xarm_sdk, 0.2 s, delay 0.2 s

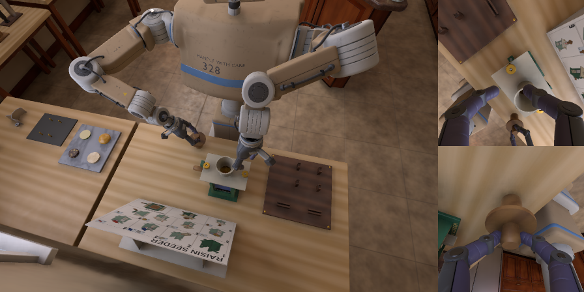R 250 -111 71, -25 43 -87, -87 -50 0, 20, tips 0 -19 145, 0 17 146. L 398 129 246, -1 0 -100, 84 -54 0, 32, tips 0 25 146, 0 -24 147. Base. Camera 706 143 913, -45 -15 -88, -25 97 -4
right.set_servo_cartesian([249.5, -111.4, 71.2, 179.8, 29.9, -60.2])
right.set_gripper_position(134)
right.move_thumb(0.0, -19.2, 145.4)
right.move_index(0.0, 17.3, 146.2)
left.set_servo_cartesian([397.9, 129.4, 246.1, -179.8, 0.4, 57.4])
left.set_gripper_position(219)
left.move_thumb(0.0, 24.9, 145.9)
left.move_index(0.0, -24.2, 146.7)
base.move(0.0, 0.0, 0.0)

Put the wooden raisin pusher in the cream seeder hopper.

right.set_servo_cartesian([250.7, -110.9, 98.8, 179.7, 30.0, -60.5])
right.set_gripper_position(35)
right.move_thumb(0.0, -3.7, 139.0)
right.move_index(0.0, -5.8, 136.0)
left.set_servo_cartesian([397.9, 129.4, 246.2, -179.8, 0.3, 57.4])
left.move_thumb(0.0, 24.1, 145.9)
left.move_index(0.0, -24.6, 146.8)
base.move(0.0, 0.1, 0.0)
